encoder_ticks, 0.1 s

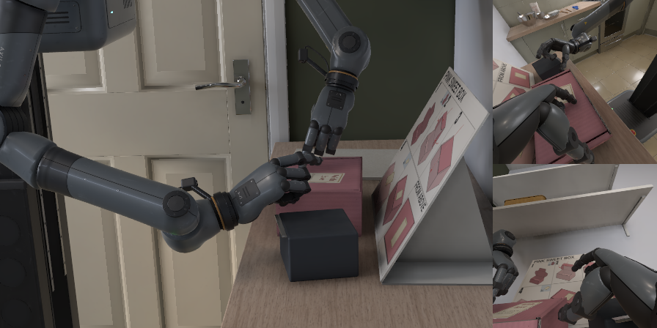R joints -25 10 5 97 149 -43 -98, 466 -195 116, 74 63 -25, 55 -34 76, 48, tips 17 2 124, 27 90 125, 6 44 75, -13 40 66. L joints 89 32 -127 71 -21 47 104, 479 26 107, -29 25 -93, 10 97 22, 62, tips 17 7 123, 28 -100 125, 6 -44 75, -13 -40 67. Torso joints 827. Base. Camera 494 -1452 506, -9 96 -27, 100 8 -5
1760,2157,2102,3147,3742,1561,932,48,17,2,124,27,90,125,6,44,75,-13,40,66,3060,2414,602,2857,1815,2585,3229,62,17,7,123,28,-100,125,6,-44,75,-13,-40,67,827,0,0,2048

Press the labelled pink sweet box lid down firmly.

1764,2144,2099,3134,3735,1556,923,48,17,3,124,28,89,125,6,44,75,-13,40,66,3050,2405,602,2843,1816,2586,3224,62,17,7,123,28,-99,124,6,-44,75,-13,-40,67,827,0,0,2048
